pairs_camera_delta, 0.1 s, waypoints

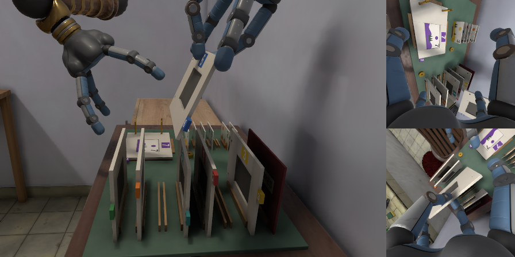R 21 -124 454, -46 85 25, 88 40 26, 0, tips 0 -9 178, 116 0 176, 0 10 178, -122 0 175. L -153 -78 677, 63 69 34, 38 -67 64, 195, tips 0 120 173, 122 0 171, 0 -122 171, -122 0 171. Base. Camera 1217, 5 -94 -34

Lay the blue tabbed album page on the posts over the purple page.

R: position x=-2 y=-4 z=+13 rotation rx=+0.4 ry=+0.2 rz=-0.1 thumb thumb_x=+0 thumb_y=+20 thumb_z=-14 index index_x=+0 index_y=+0 index_z=+0 middle middle_x=+0 middle_y=-29 middle_z=-22 ring ring_x=-6 ring_y=+0 ring_z=-5 | L: position x=+8 y=-19 z=-21 rotation rx=+1.2 ry=+1.5 rz=-2.0 thumb thumb_x=+0 thumb_y=+0 thumb_z=+0 index index_x=-2 index_y=+0 index_z=+2 middle middle_x=+0 middle_y=+2 middle_z=+2 ring ring_x=+4 ring_y=+0 ring_z=+2 | base forward=+0 left=+0 turn_left=+0.0
